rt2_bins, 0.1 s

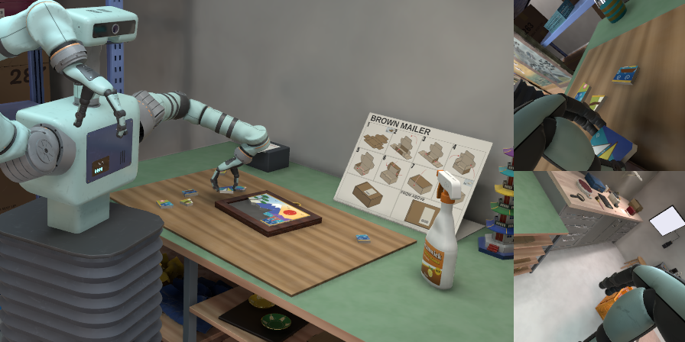R 363 -392 536, 0 0 -100, 100 0 0, 81, tips 13 -10 103, 18 89 104, 3 90 105. L 111 582 68, 0 0 -100, 85 53 1, 43, tips 13 -11 105, 18 -66 105, 3 -67 105. Base. Camera 1137 -1366 874, -40 86 -32, 90 44 5

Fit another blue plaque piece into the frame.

0 128 128 128 128 128 128 0 128 128 128 128 128 128 128 128 128 138 126 128 129 126 114 166 128 128 128 128 128 128 128 128 128 128 128 128
